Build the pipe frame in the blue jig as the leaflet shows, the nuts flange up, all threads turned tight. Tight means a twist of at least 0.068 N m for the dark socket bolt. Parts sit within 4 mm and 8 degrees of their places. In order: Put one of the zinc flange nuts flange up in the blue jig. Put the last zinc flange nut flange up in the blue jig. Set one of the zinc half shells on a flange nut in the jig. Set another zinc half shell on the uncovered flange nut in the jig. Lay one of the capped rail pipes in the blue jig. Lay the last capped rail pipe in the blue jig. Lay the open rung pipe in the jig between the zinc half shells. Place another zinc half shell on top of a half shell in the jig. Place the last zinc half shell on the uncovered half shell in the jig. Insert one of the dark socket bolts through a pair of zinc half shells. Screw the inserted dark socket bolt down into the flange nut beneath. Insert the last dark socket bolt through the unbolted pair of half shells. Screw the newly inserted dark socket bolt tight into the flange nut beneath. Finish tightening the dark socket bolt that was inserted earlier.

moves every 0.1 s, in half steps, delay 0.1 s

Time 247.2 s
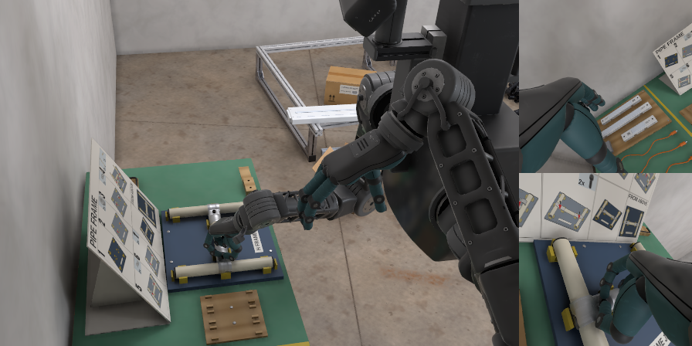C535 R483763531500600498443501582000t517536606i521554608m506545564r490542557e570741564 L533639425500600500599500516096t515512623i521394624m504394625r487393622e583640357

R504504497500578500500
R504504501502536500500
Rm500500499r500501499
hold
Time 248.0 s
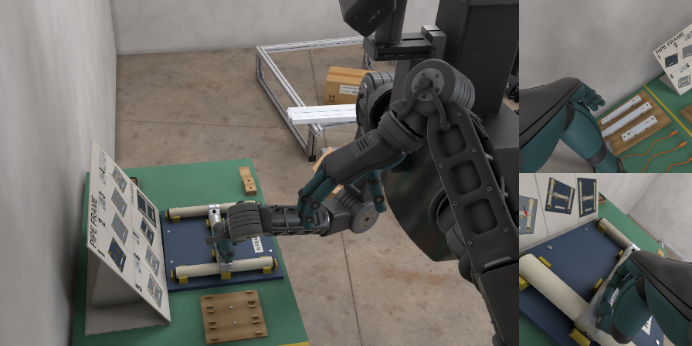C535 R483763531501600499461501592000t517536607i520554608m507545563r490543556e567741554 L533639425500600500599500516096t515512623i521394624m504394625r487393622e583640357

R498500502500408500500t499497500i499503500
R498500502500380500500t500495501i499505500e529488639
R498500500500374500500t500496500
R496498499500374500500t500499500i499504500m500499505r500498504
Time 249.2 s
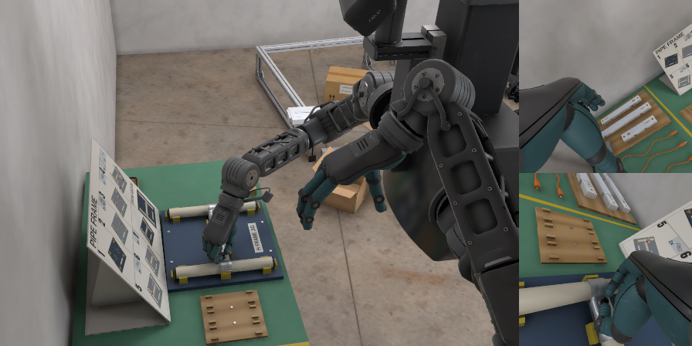C535 R482762530500600502463502407004t518533607i518561608m507543574r490540566e551711616 L533639425500600500599500516096t515512623i521394624m504394625r487393622e583640357

R500500498498454498500
R500500498
R500502500500498500500
hold
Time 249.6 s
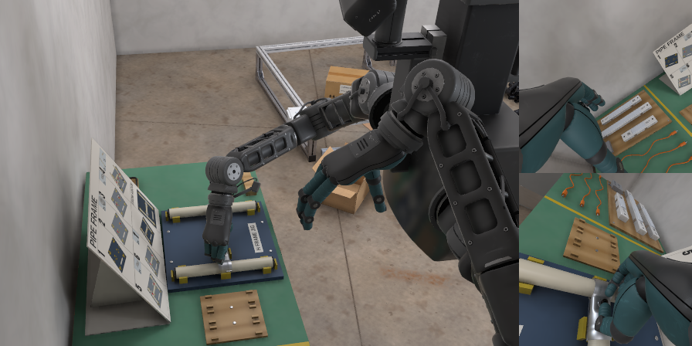C535 R482762529500600501483501401004t517533606i518561608m507543574r490540566e547710615 L533639425500600500599500516096t515512623i521394624m504394625r487393622e583640357

Rt500504500i500495500
R500504498i501495500
R499506496i501495500
Rt501500500i501495500
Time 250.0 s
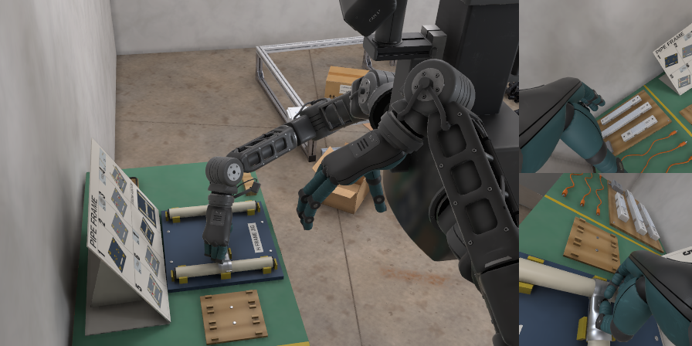C535 R481762529500600501483501401000t517536607i519557608m507543574r490540566e547710615 L533639425500600500599500516096t515512623i521394624m504394625r487393622e583640357

R502504500500508500500t500499499i500498499
R502504500500542500500t500502498i500497498m500500498r500500499e534520498
R500506502500580500500m500500497r500500498e565540490
R502506502500606500500t501505498i501497499r500500497
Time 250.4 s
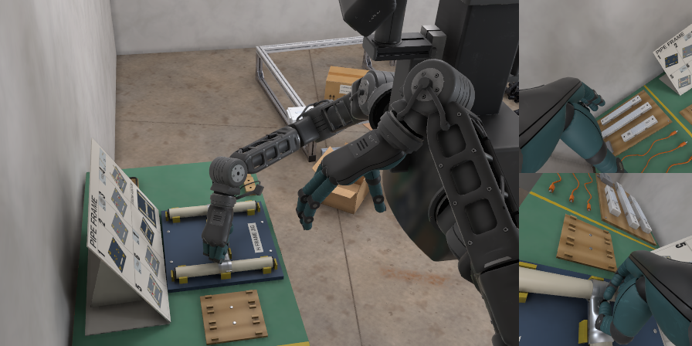C535 R481763529500600501458501409000t517535606i519554607m507543573r490540565e554714614 L533639425500600500599500516096t515512623i521394624m504394625r487393622e583640357

R502504502500614500500m500500497e580562457
R502504502500618500500r500501498
R504504501500624500500t501505498i500496498m500500498r500501498
R504502501500628502500t501506498i500495497m500501498r500501498
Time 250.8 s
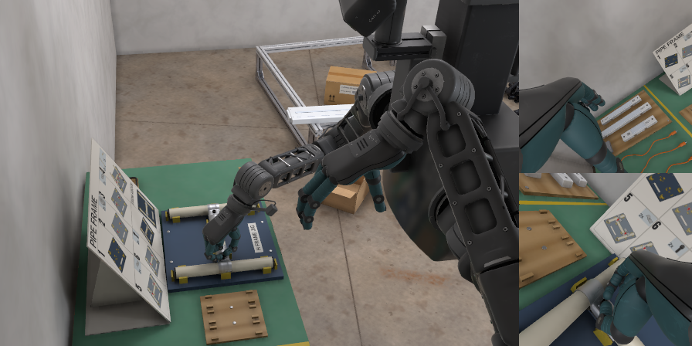C535 R482763531502600500402502478000t517536605i519555608m507543569r490541561e568728601 L533639425500600500599500516096t515512623i521394624m504394625r487393622e583640357

R504502501500628502500
R504502501500628502500t502507498i501494497m500501498r500500498
R504502499502628500500t502507497i501493496m500500498e491538357
R504502497502604502500
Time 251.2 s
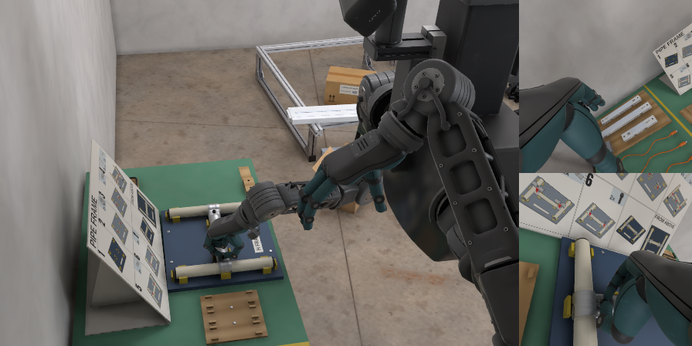C535 R483763531501600498415502552000t517536606i519555608m507544567r490541559e573740573 L533639425500600500599500516096t515512623i521394624m504394625r487393622e583640357

R502502498502556502500t502508496i502491495m500500498r500501498
hold
Rt502510496i502490495m500500498
hold
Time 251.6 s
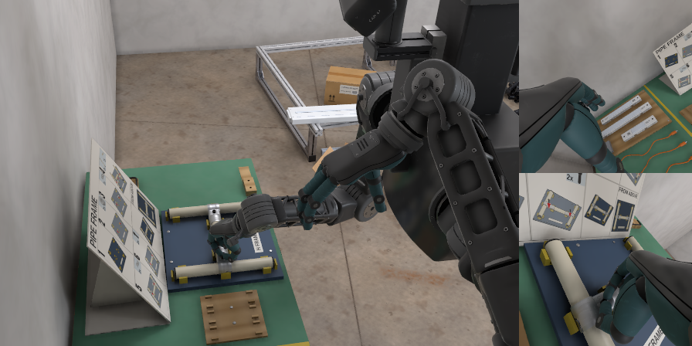C535 R483763531500600499430501571000t518536606i520555608m507544565r490542558e572741565 L533639425500600500599500516096t515512623i521394624m504394625r487393622e583640357

Rt501510495i501490494m500501498r500501499
hold
Rt502509495i502491494
R500502500t501504498i501496498m500499500
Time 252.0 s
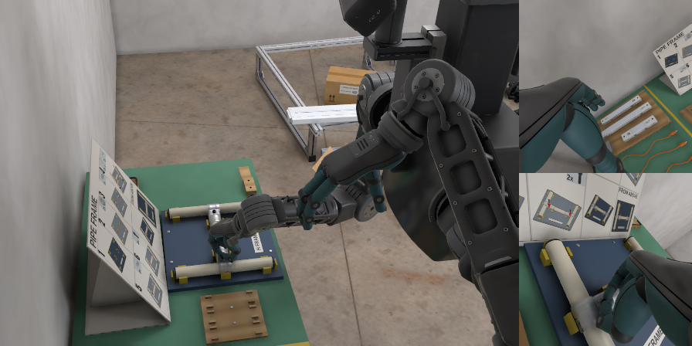C535 R483763531500600499430501571000t517536606i519555608m507545563r490543557e572741565 L533639425500600500599500516096t515512623i521394624m504394625r487393622e583640357

R500498500500498500500t500499500i500501500m500499501r500499501
R498498500500462500500t499497500i499503500e503494548
R498500500502416500500t500495501i500504500
R498500502502384500500t500498500i500504500m500500501
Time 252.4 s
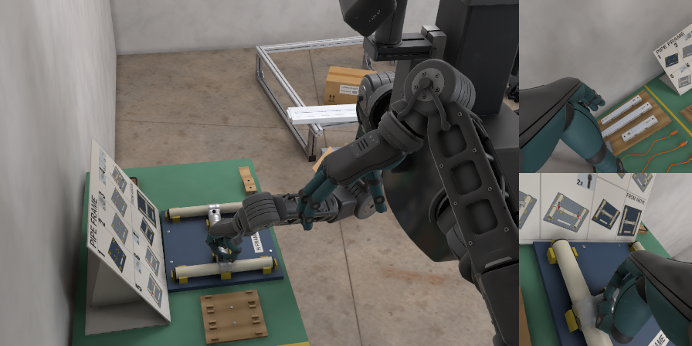C535 R482763530501600500414501550002t517534606i519558608m507544564r490542558e572739574 L533639425500600500599500516096t515512623i521394624m504394625r487393622e583640357

R498500500500374498500i499503500m500499505r500499504e490448650
R497498496498372498500m500499507r500499505
R497498496498374500500r500498506
R498496498498378500500m499500505r500499504
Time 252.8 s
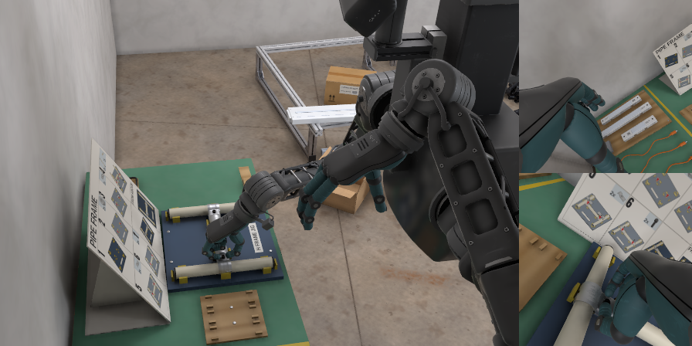C535 R482763530501600501406502466003t517534606i518561608m507543571r490541563e567727602 L533639425500600500599500516096t515512623i521394624m504394625r487393622e583640357

R500498498498382500500m499500502r500499503
R498498500498386498500t500499501m500500502e423426556
R498498500500390498500r500500501
R499498496498408498500
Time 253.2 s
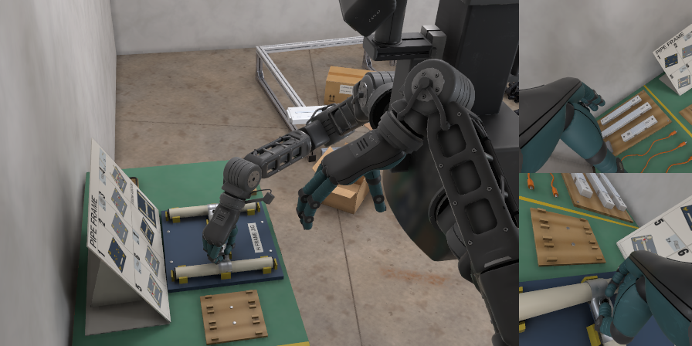C535 R482762529500600502467502405004t517533607i518561608m507543573r490540566e553713615 L533639425500600500599500516096t515512623i521394624m504394625r487393622e583640357

R501500496498446500500m500501501
R502502498498480500500
hold
hold
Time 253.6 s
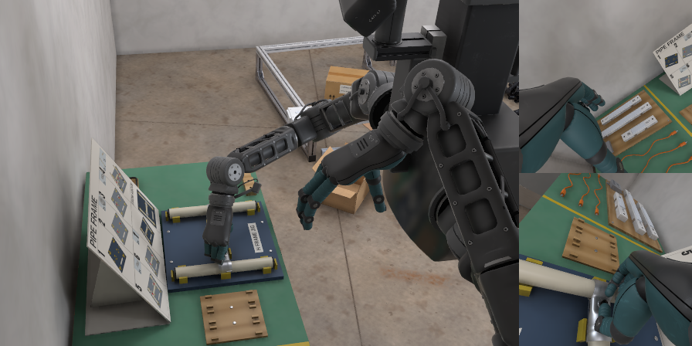C535 R482762529500600501483500402004t517533607i518560608m506544574r490540566e548711614 L533639425500600500599500516096t515512623i521394624m504394625r487393622e583640357

R500506500t500504500i500497500
R500508502t500505500i500495500
R500508502
R500506502502508500500t500498500i500496501
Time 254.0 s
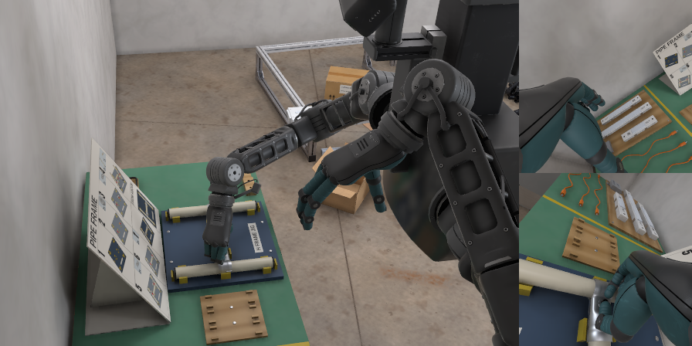C535 R482763529500600500482500402000t517536607i518557608m507544574r490540566e548711614 L533639425500600500599500516096t515512623i521394624m504394625r487393622e583640357

R502506500502544500500i501495500e536522496
R502508502502584500500e571542487
R503508504500610500500t500502499i500499499e586556472
R503508506500616500500t501506497i500498498m500500498r500500498e585566450
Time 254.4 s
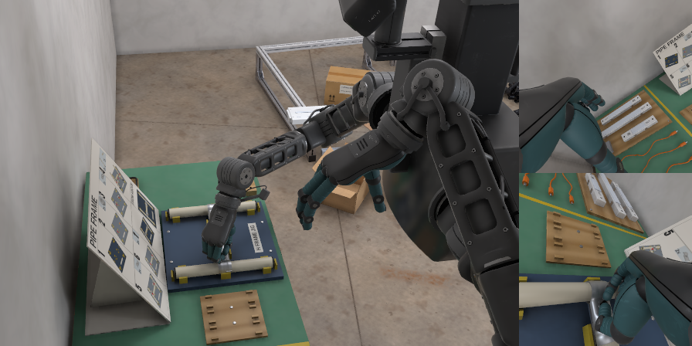C535 R481763529501600501440501420000t517534606i519554608m507544574r490540566e559718612 L533639425500600500599500516096t515512623i521394624m504394625r487393622e583640357

R503506504500620500500i500497498m500500497r500500497e581580418
R502504502500624500500t501503500m500500497
R502502502500628502500i501495497m500500497r500501498
R503502504502630502500t500504500i501494497m500500497r500501498
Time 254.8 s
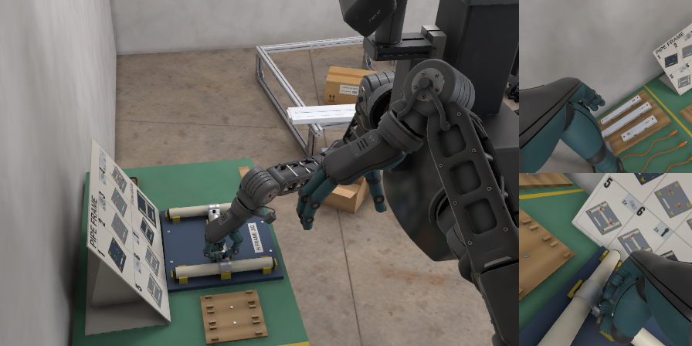C535 R482763531502600499400502492000t517535605i519555608m507544571r490540563e573733592 L533639425500600500599500516096t515512623i521394624m504394625r487393622e583640357

R504502501502630502500e512548354
R504504501502628502500e478530376
R504502501502598502500t501504499m500500499r500500498
R502502500502552502500i501493496m500500498
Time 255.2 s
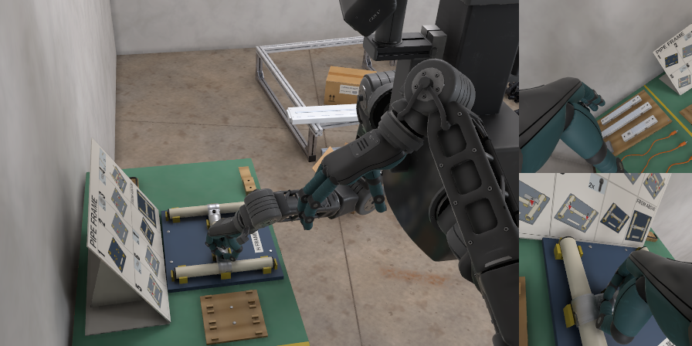C535 R483764531501600499426501567000t517536605i519555608m507544568r490541561e572740567 L533639425500600500599500516096t515512623i521394624m504394625r487393622e583640357

hold
R502504502
hold
hold
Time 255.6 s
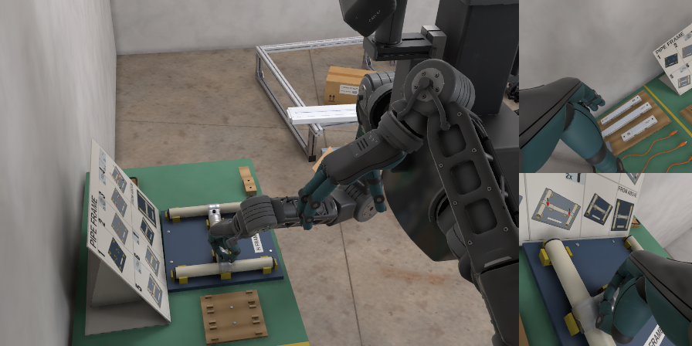C535 R483764531501600499431501572000t517536605i519555608m507544567r490541560e571741565 L533639425500600500599500516096t515512623i521394624m504394625r487393622e583640357

hold
R502500502i501494496
R500498502500492500500t500501500i500498499
R498500502500452500500t500499500i500501500e505490562
R498500500500408500500t500496500i500503500
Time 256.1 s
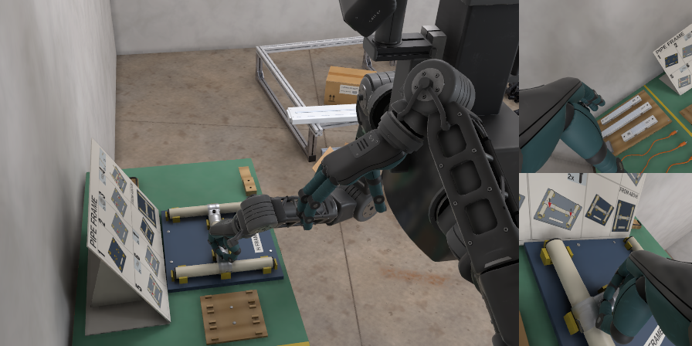C535 R482764531501600500417501556000t517535605i519556608m507544567r490541560e571740569 L533639425500600500599500516096t515512623i521394624m504394625r487393622e583640357

R498500502500380500500t500496501i499504500
R498498498500374498500t500497500e488444650
R497498496500374498500t500501500i499503500m500500502r500500502
R497498496498374500500m500500505r500499504
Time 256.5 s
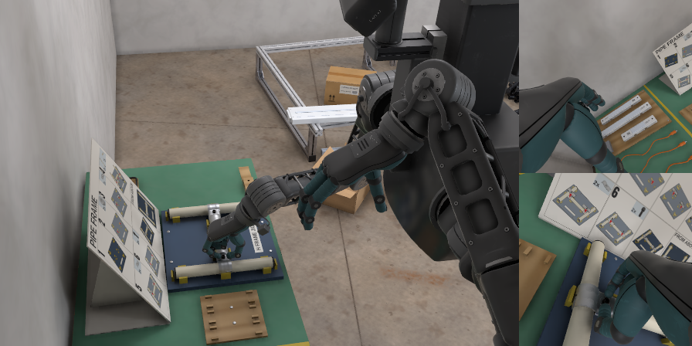C535 R482764530502600501401502483005t517532606i518560608m507544567r490541560e569730598 L533639425500600500599500516096t515512623i521394624m504394625r487393622e583640357

R498498498498378500500m500500506r500499505
R498498500498384498500i500501500m500499503
R496498499498388498500m500500502e423432548
R499498496498390498500
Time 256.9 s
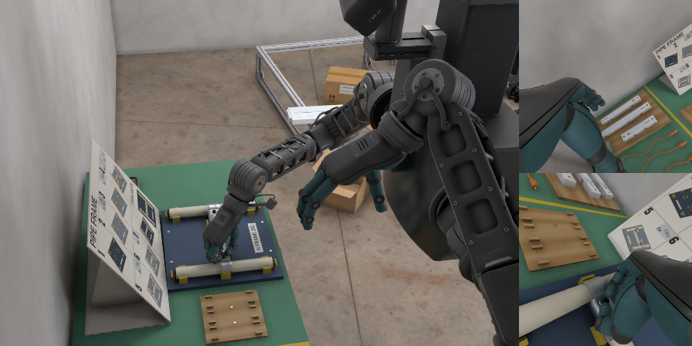C535 R482763530500600502454502411003t518534605i518561608m507543573r490540565e555713615 L533639425500600500599500516096t515512623i521394624m504394625r487393622e583640357

R501500494498412498500t500499501
R501502496498452498500
hold
R504502499t499499501
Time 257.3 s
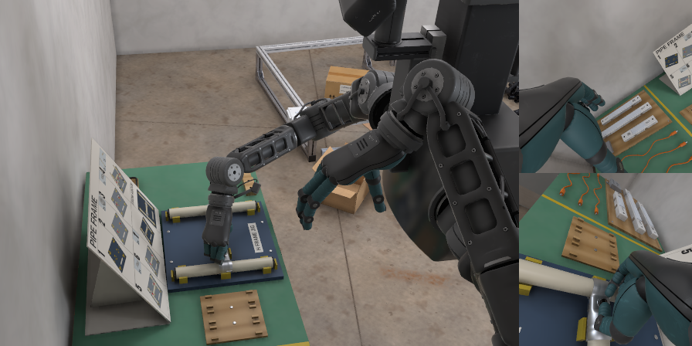C535 R481762529500600500483500402003t518534606i518560607m507544573r490540565e548710615 L533639425500600500599500516096t515512623i521394624m504394625r487393622e583640357

hold
Rt499504501i500496501m499500501r500500501
R502506500t500504500
Ri500495500
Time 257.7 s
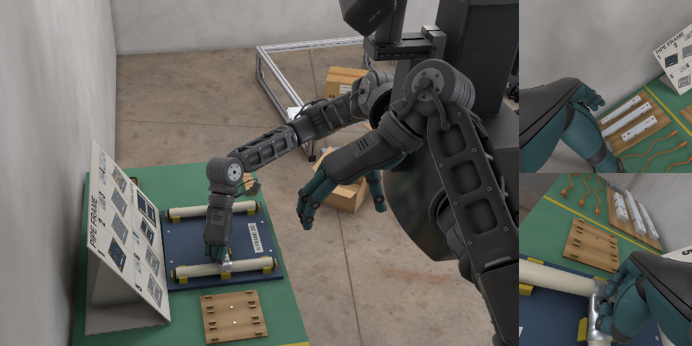C535 R482762529500600500483500402000t517536607i518557608m506543574r490540566e548710615 L533639425500600500599500516096t515512623i521394624m504394625r487393622e583640357

Rt501498500i501495500m500500501
R502506500502508500500i501495500
R502508500502542500500t500498500i501495500e536520498
R503508504502580500500t500504498i500497498m500500499e567540490
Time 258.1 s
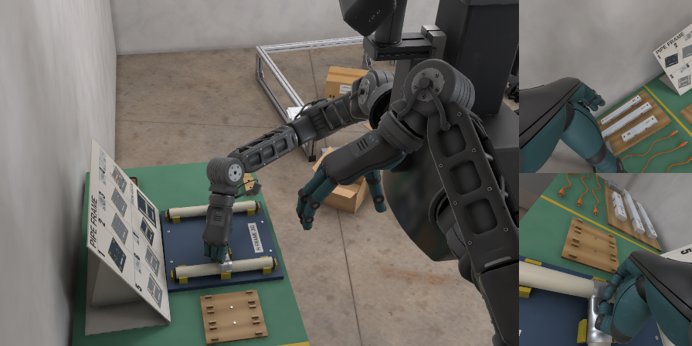C535 R481762529500600500473500404000t518534607i519553608m506543574r490540566e550712615 L533639425500600500599500516096t515512623i521394624m504394625r487393622e583640357

R505508505500606500500m500500497r500500498e583556475
R503508504500614500500r500500497e583566453
R502506502500618500500t501505498i501496497m500500497
R502504502500624500500i501494497m500500497r500500497
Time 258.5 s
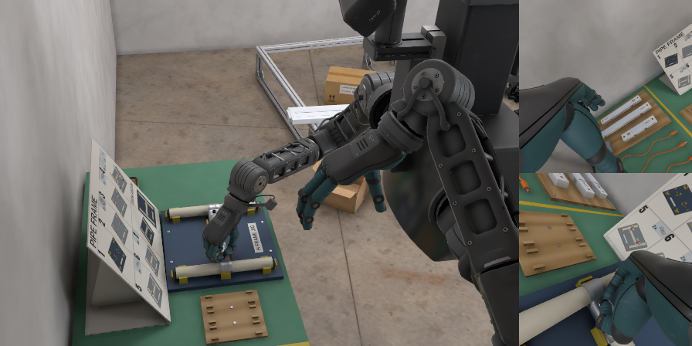C535 R482763530501600500410501457000t517536605i519555608m506543571r490540563e566724606 L533639425500600500599500516096t515512623i521394624m504394625r487393622e583640357

R502504502500628502500
R504504501502630502500t501505498i501493496m500500497r500501498
R504504501502630502500e514554353
R504504501500630500500t502507498i502492495m500500497r500501498e481534373
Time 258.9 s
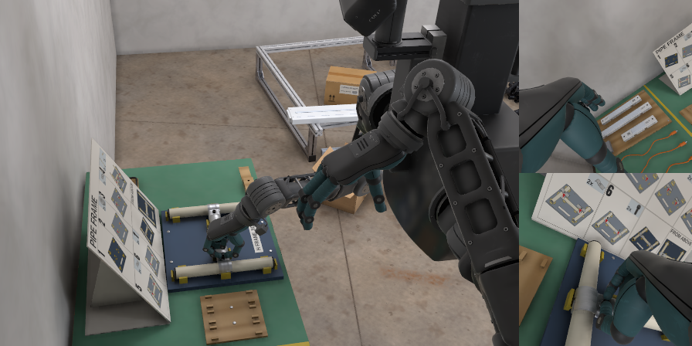C535 R482764531501600499409501542000t517536605i519555608m506544567r490541560e574738579 L533639425500600500599500516096t515512623i521394624m504394625r487393622e583640357

R504504501500602502500
R504502499502556502500t502508497i502491494m500501498r500501498
hold
R502504502t501509496i501490493m500501498r500501498
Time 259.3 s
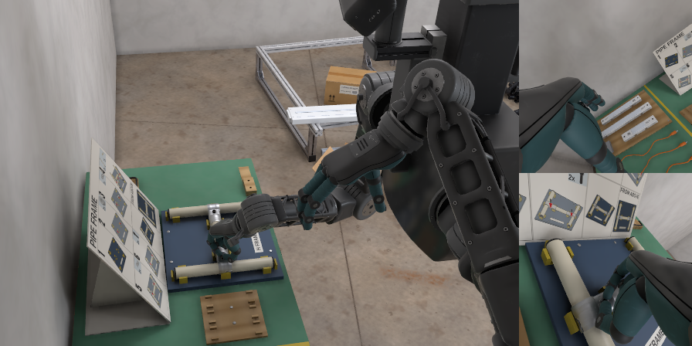C535 R483764531500600499429501571000t518536605i519555608m506544565r490542558e571740566 L533639425500600500599500516096t515512623i521394624m504394625r487393622e583640357

hold
hold
R502500500t500505498i500494496
R502498500500494500500t500501500i500499500m500500501r500500501e496500513
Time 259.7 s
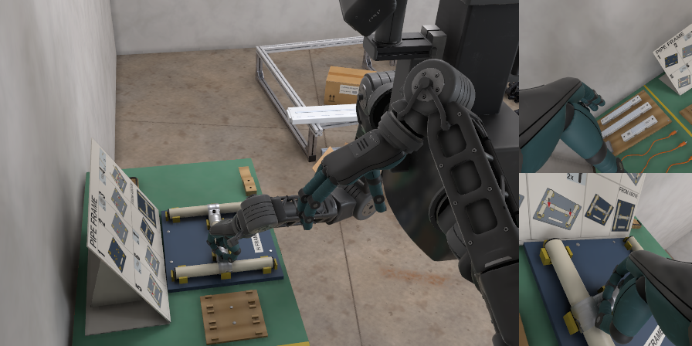C535 R483764531501600499429501571000t518536605i520555608m506545564r490543557e571740566 L533639425500600500599500516096t515512623i521394624m504394625r487393622e583640357

R500498500500454500500t500498500i500502500e503492560
R498500500500408500500t500496500i500504500
R498500502500380500500
R498500500500374500500t500499500e488440648
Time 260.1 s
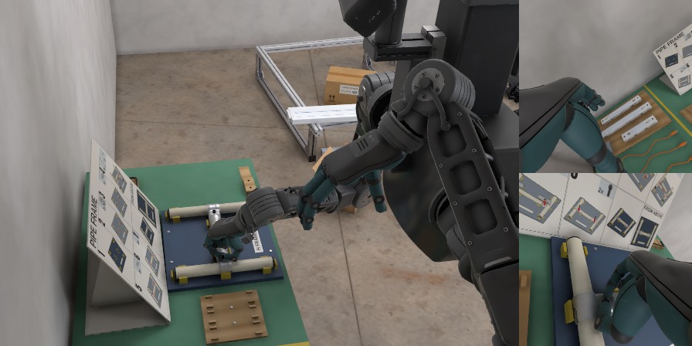C535 R483764531501600500403501526004t518533605i520559608m506545565r490543558e572737584 L533639425500600500599500516096t515512623i521394624m504394625r487393622e583640357

R495498497500374500500i500502500m500499502r500499502
R495498497500376500500i499502500m500499505r500498504
R498496498498380498500t500500501m500500506r500499505
R498496500498384498500m500500506r500499505
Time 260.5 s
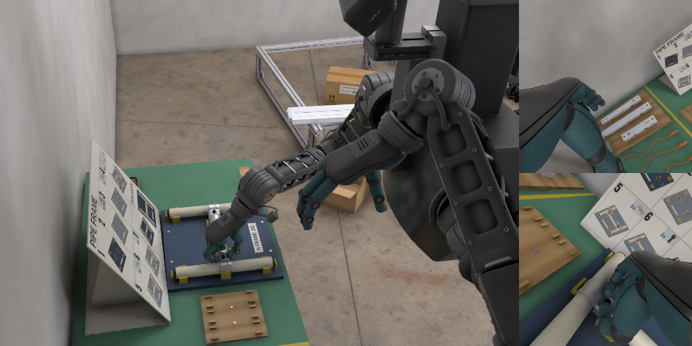C535 R482763530501600502424502435004t518533606i519561608m506544570r490541563e562720610 L533639425500600500599500516096t515512623i521394624m504394625r487393622e583640357

R498498498498388498500e425430548
R499500496498390498500
R501500496498412498500i499500500m500500501
R502502498498452498500t499500500i499501501
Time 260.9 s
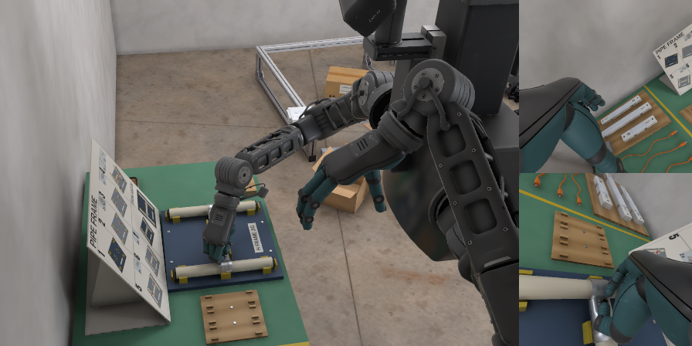C535 R482762529500600501476501403004t518533606i518560607m506544573r490540565e548710616 L533639425500600500599500516096t515512623i521394624m504394625r487393622e583640357

hold
hold
hold
R502504498t499504500i500496501m500500501r500500501
R502506498
